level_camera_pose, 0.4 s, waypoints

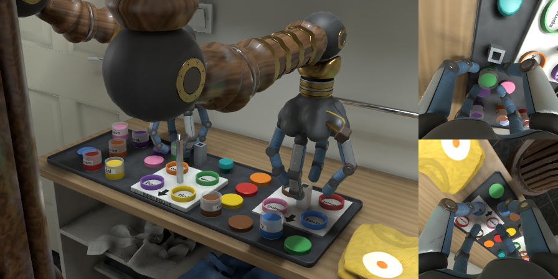R 193 449 841, 0 100 0, -86 0 51, 62, tips 0 -41 179, 41 0 179, 0 41 179, -41 0 179. L -73 528 1194, -1 100 0, 40 0 -92, 63, tips 0 42 179, 41 0 179, 0 -41 179, -41 0 179. Base. Camera 571, 0 39 92, 100 -1 0
R548612460500600500414500551062t500500500i500500500m500500500r500500500 L482632549499600500540500408063t500500500i500500500m500500500r500500500 B500500500

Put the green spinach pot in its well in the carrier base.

L482632548500600500540500408052t500492500i492500500m500508500r508500500
